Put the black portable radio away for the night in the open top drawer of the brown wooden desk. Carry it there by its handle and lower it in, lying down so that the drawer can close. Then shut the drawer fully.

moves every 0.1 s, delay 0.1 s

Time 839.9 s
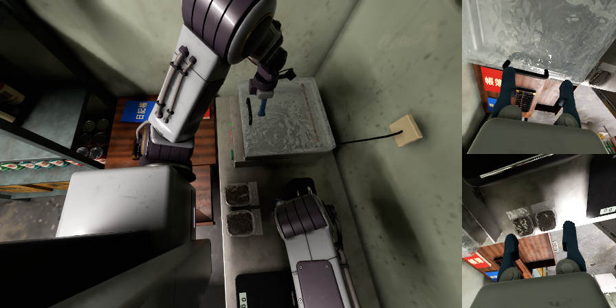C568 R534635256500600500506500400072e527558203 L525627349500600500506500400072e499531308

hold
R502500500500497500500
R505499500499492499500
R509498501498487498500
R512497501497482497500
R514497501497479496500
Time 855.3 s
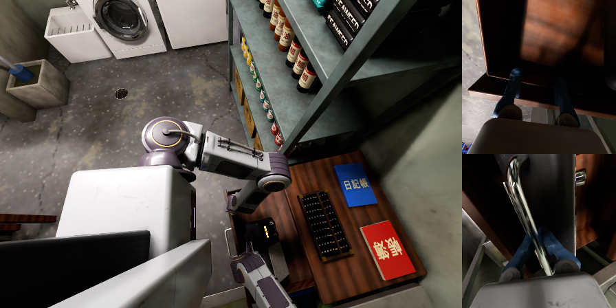C568 R524707221536593508591464520000e533606195 L503719269500600500522500402050e526609282

R508516502
R509514502
R510513502
R513516503
R516519504
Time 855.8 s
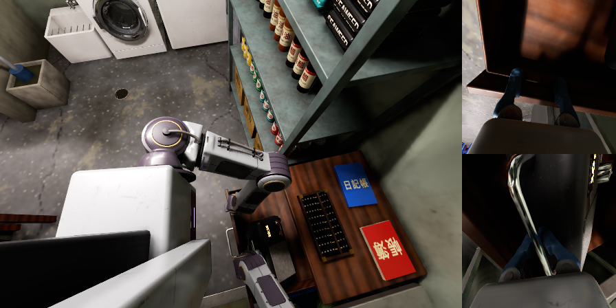C568 R527715222535593508591464520000e531611195 L503719269500600500522500402050e526609282

R520523504
R522525505
R524527505
R524526505
R521523505
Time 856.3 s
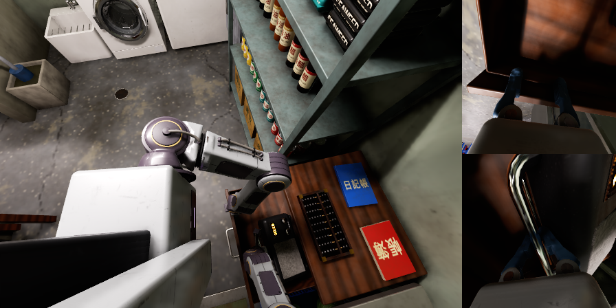C568 R536726224535593508591464520000e527617198 L503719269500600500522500402050e526609282

R517519504
R513515503
R510512502
R508509501
R506506501
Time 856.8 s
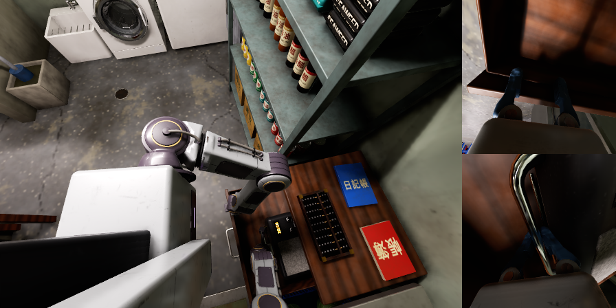C568 R542734225535593508591464520000e520625200 L503719269500600500522500402050e526609282

R504503501
hold
hold
hold
R501500500500500500530 L501489500
L500478500
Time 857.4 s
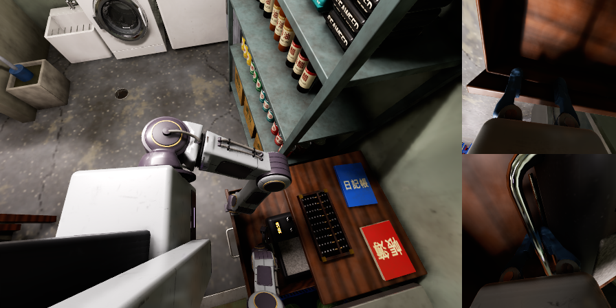C568 R543736225535593508591464520000e518627200 L503719269500600500522500402050e526609282

L496466499500500498500
L488464497501500496500e506479500
R500499500 L474473494502500491500e499503499
L463488492503500487500e488534496
L459503490503500484500e475558490
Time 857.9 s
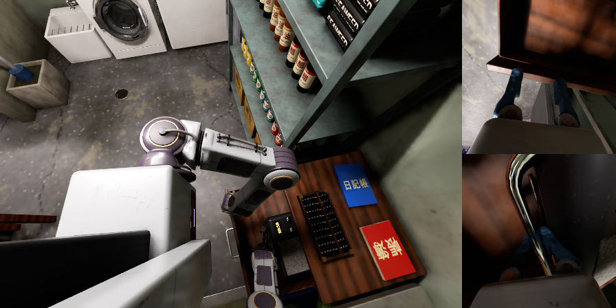C568 R544736226535593508591464520001e518628200 L499707268505600501522500402050e528602282

R499498500 L463514489503500482500e463569488
R497489499 L477526491503500482500e457566492
R494478499 L491535496504500483500e458554494
R489470497e524473492 L504534501504500485500e467536495
R486466496e523470491 L512527503503501486500e477523499
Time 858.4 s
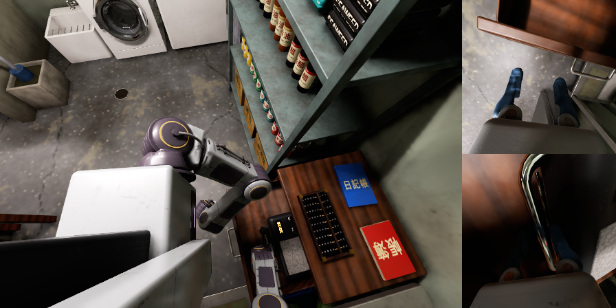C568 R542732225535593508591464520030e522624200 L487714265529596506522499403050e514627279

R485461495e523467490 L518518504502500488500e487513504
R486456494e522463490 L524511507502500489500e494507505
R486451492e520461489 L530506508502500490500
R486449490500500500505 L537503509503500490500
R489448487 L544502510503500489500
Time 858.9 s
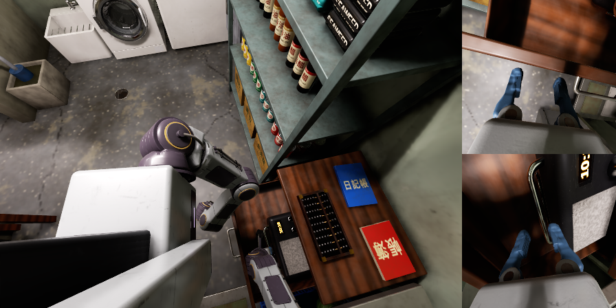C568 R536714223535593508591464520030e532609195 L495722267546588510522499402050e508633280

R494449484500500500515 L552501512503500488500
R500450480 L555501513503500487500
R504453477499500500514e509457477 L555500512503500487500
R505460479 L554500512503500487500
R504469483 L553500512503500488500
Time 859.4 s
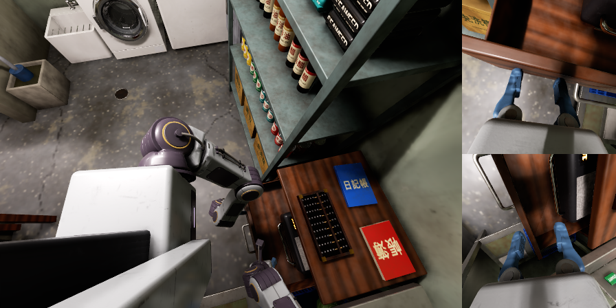C568 R533692215535593508591464520050e537589188 L516723272561578514522500402050e512630279

R503482490 L554499513502500490500
L553500513501500492500e507493504
R501498499 L553500512501500494500e506494505
L551500512501500494500
L547500511501500495500
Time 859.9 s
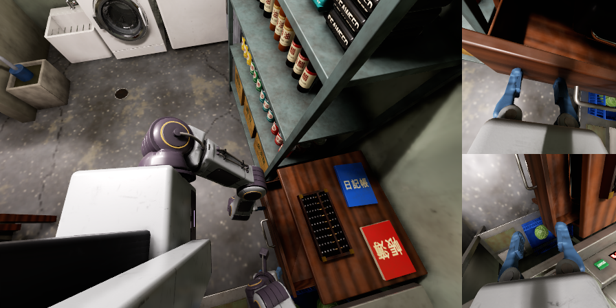C568 R534684211535593508591464520050e538581183 L540723277572568516522500402050e514627279

L541500510501500495500
L534500508
L528500506500500497500
L520500505
L515499503
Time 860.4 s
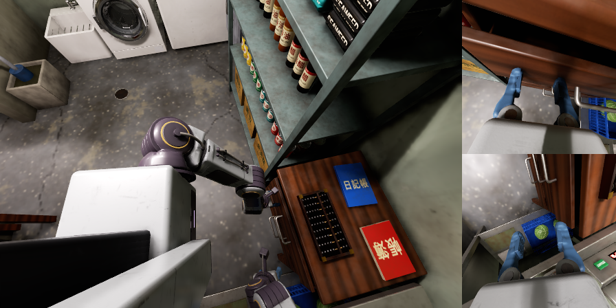C568 R534684211535593507591464520050e538582183 L556724281576563517522500402050e513628280

L511499503
L510499502
L509500502500500499500
L508500502
hold
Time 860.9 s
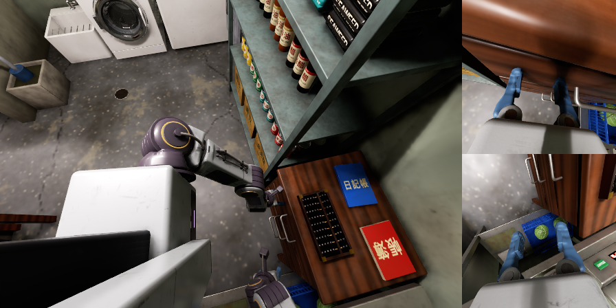C568 R534684211535593507591464520050e538581183 L562724282577562517522499402050e513629281

hold
hold
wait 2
R503499500
R504499500
hold
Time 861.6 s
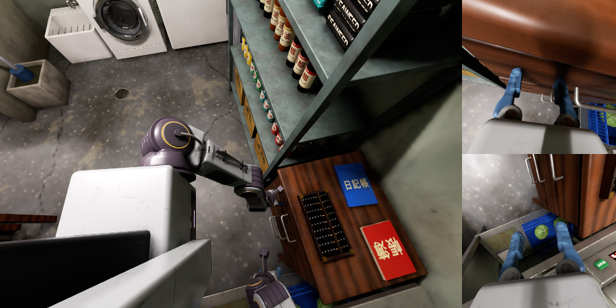C568 R534684211535593507591464520050e538581183 L563724282577561517522499402050e513629281

hold
hold
L492497499500500503506
L478495496499500507516
L461492491498500511500
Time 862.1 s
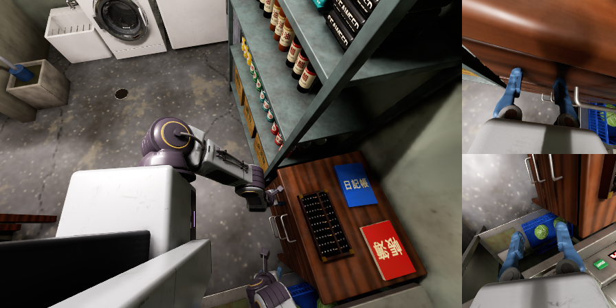C568 R534684211535593507591464520050e538581183 L563724282577562517522500402050e513629281

L452492488497500513522
L453491488498500513500
L460493490498500511500
L474495494499500507500
L487498497
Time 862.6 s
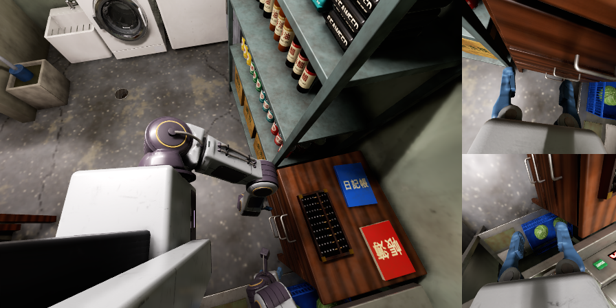C568 R535684211535593508591464520050e538581183 L543720278564575514522500402072e520619281

hold
hold
hold
hold
hold
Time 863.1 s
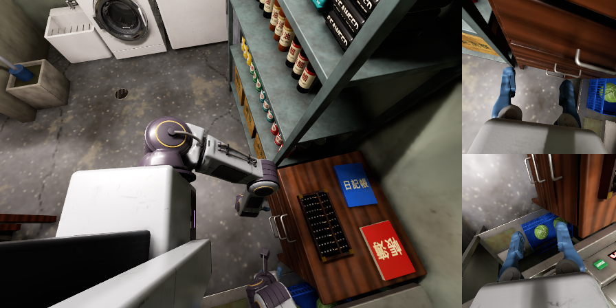C568 R535684211535593507591464520050e538581183 L541719277563576514522501402072e521618281

hold
hold
hold
hold
hold
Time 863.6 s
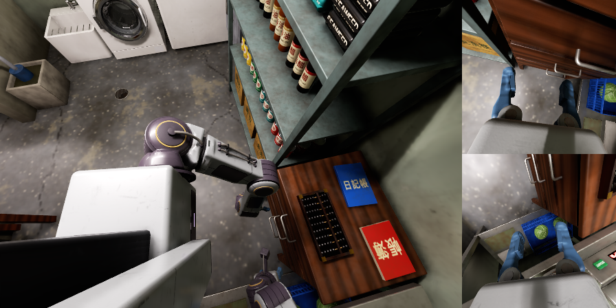C568 R535684211535593507591464520050e538581183 L541719277563576514522501402072e521618281

done
